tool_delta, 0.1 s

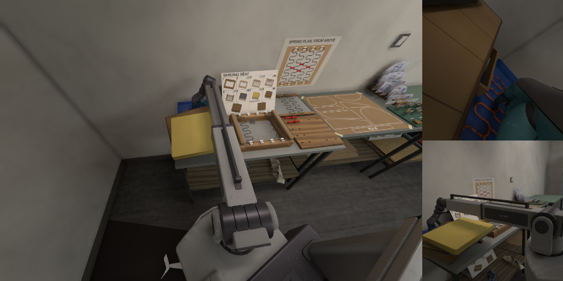R -95 663 894, 12 98 17, -99 14 -10, 52, tips 15 -1 122, 15 96 121, 6 36 86, -9 31 78, -18 32 70. Base. Camera 1509, 0 76 65, 100 0 0

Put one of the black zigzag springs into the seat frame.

R492494458500500500498t500502500i500498500m500500501r500499499l500500501 B500500500
